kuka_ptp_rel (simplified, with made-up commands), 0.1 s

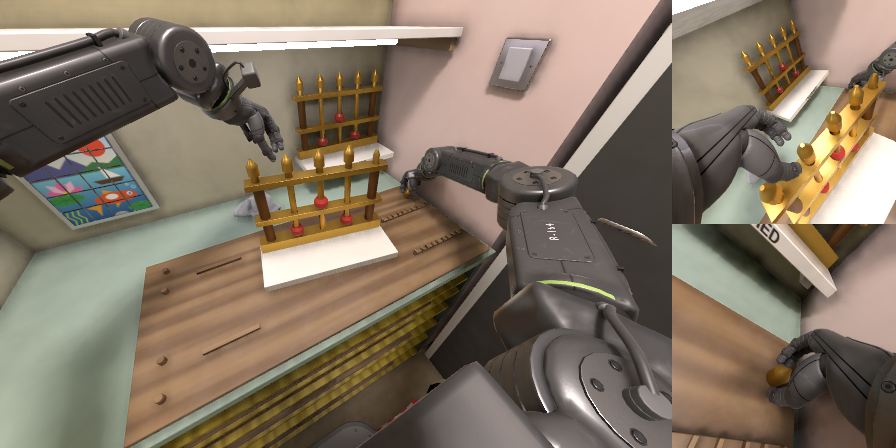R joints 94 61 -114 48 105 -39 0, 609 -583 29, 0 0 -100, 96 -26 0, 34, tips 12 16 104, 20 62 105, 6 62 105, -9 33 55, -19 34 49. L joints 113 6 -90 65 103 -60 38, 572 -131 296, -15 -29 -95, -87 50 -2, 32, tips 13 -17 104, 19 -61 106, 5 -62 105, -8 -34 55, -18 -33 50. Torso joints 632. Base. Camera 129 -41 489, 66 -34 -67, -46 -89 0

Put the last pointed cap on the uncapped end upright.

R: GRIP(26.2)
R: SET_thumb({thumb_x 0.8, thumb_y 4.8, thumb_z 0.0})
R: SET_index({index_x 0.0, index_y -2.5, index_z 0.0})
R: SET_middle({middle_x 0.0, middle_y -4.0, middle_z 0.0})
R: SET_little({little_x 0.9, little_y -1.1, little_z 1.2})
L: GRIP(31.7)
